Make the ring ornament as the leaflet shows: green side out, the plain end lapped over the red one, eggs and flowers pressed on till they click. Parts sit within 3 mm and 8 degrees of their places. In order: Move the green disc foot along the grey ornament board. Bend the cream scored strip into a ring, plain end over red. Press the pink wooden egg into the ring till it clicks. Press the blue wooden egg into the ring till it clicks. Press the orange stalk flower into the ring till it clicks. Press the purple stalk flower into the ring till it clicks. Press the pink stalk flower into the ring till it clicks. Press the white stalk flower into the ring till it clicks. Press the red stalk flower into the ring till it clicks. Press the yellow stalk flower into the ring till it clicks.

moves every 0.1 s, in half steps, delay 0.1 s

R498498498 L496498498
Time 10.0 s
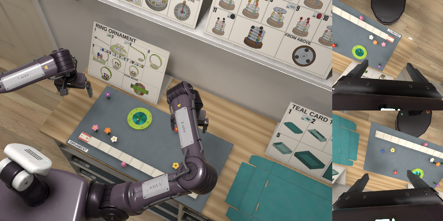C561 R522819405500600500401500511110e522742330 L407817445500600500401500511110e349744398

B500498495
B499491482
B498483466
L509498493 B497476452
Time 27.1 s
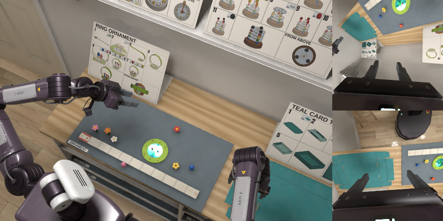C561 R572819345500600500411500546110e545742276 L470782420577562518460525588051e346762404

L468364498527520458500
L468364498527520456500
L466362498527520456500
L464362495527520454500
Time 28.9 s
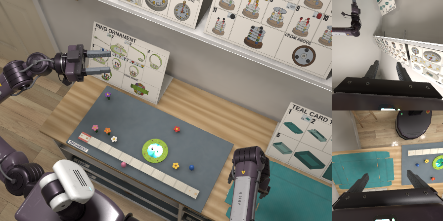C561 R572819345500600500411500546110e545742276 L458726419600500504496500600051e330771393

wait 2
R500500494
R505504490502502502500
R507508486506502502500
R509510481506504502500
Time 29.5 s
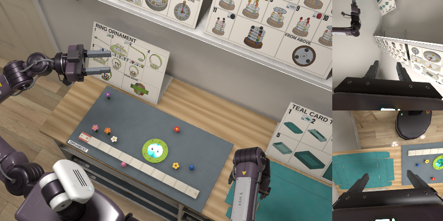C561 R573820344499600500412499547110e545743275 L458726419600500504496500600051e330771393

R510516477508504505500e504516476
R508522476510504507500e504522472
R506528478510502507500e506532468
R503536480511502509500e508540469
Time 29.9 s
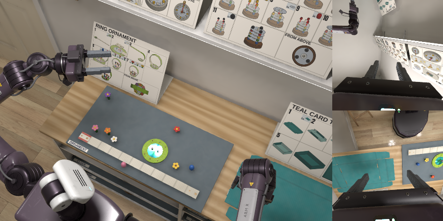C561 R575824340495600506413493549110e546748269 L458726419600500504496500600051e330771393

R497544484513502511500e510548467
R489550491515500511500
R480556501515496513500
R469562512515492515500
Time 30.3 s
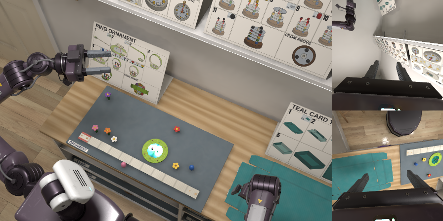C561 R575833337488598516414481548110e548759260 L458726419600500504496500600051e330771393

R458564527517490513500e515578493
R443562544519486513500e516590499
R430558557521482516500e517586513
R417554570521476514500
